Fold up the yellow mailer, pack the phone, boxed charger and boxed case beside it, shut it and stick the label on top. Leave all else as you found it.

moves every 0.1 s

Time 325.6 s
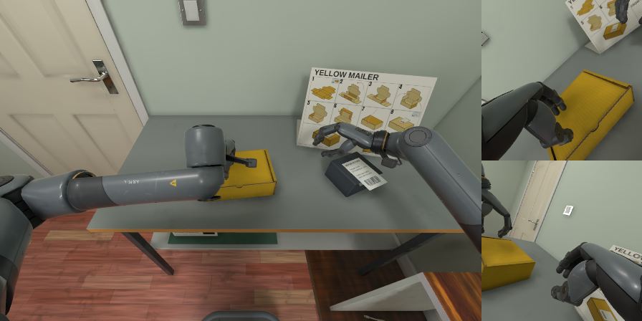C547 R573604361448582523451449571026t517525624i525568625m506568625r485569621e622588250 L494606345500600504488504401037t517480624i526426625m506426624r485426621e405572293 E500547

R544496467510510500500 L482496511499517501500
R545496467510510499500e499503446 L482496511499518501500
R545496467510510499500e493506448 L482496511499518500500
R545496466510510499500e486511452 L482495510499518500500
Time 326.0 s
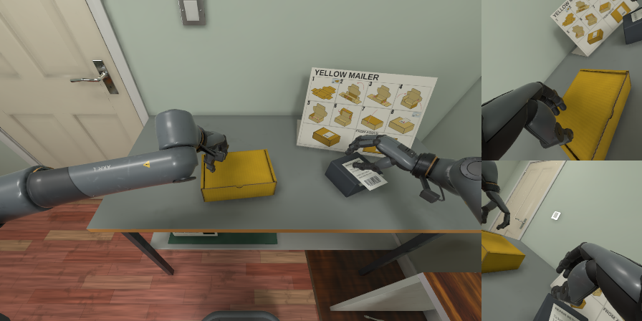C547 R592602347454577544461438568026t517525624i525568625m506568625r485569621e621590226 L486604349500600503461502408037t517480624i526426625m506426624r485426621e395566286 E500547

R544497467510510499500e480514456 L482496510499517500500
R542502467510511499500e474516460 L481496511499517500500
R536516468511511499500e466522463 L482496511499518500500
R526528470511511499500 L482496511500518501500
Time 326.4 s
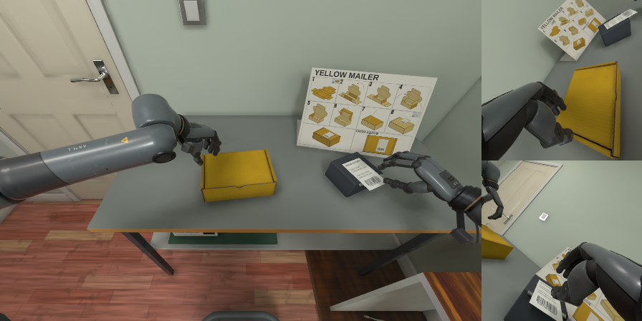C547 R609605333464569563470428563026t517525624i525568625m506568625r485569621e610597208 L478602354500600501438501422037t517480624i526426625m506426624r485426621e390559281 E500547

R516532477509509500500 L482495512500518501500
R508527485506506500500 L482496511499518500500
R503515493 L482497511499517500500
R501505498500501500500 L482496511499517501500
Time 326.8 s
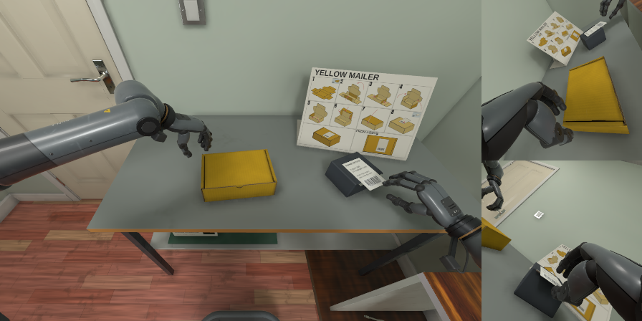C547 R613614327469564570475423559026t517525624i525568625m506568625r485569621e597605202 L470600359500600501419501441037t517480624i526426625m506426624r485426621e389555280 E500547

L482495511499518501500
L485496509499516500500e503496505
L492498504500509500500
L498499501
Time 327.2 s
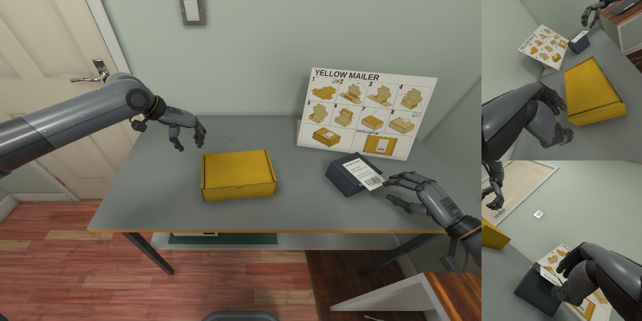C547 R613614327470564570475423559026t517525624i525568625m506568625r485569621e597605201 L465599362500600500410500457037t517480624i526426625m506426624r485426621e390554282 E500547

hold
hold
hold
R496507508
R493512516
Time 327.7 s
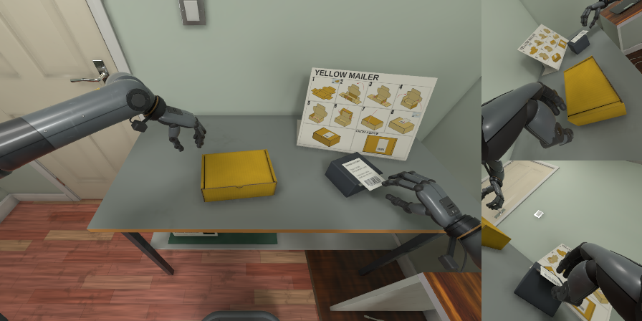C547 R612615329470564570475423559026t517525624i525568625m506568625r485569621e597605203 L465599362500600500410500457037t517480624i526426625m506426624r485426621e390554282 E500547

R492511518
R493507516
R493504514e506501509
R494501512
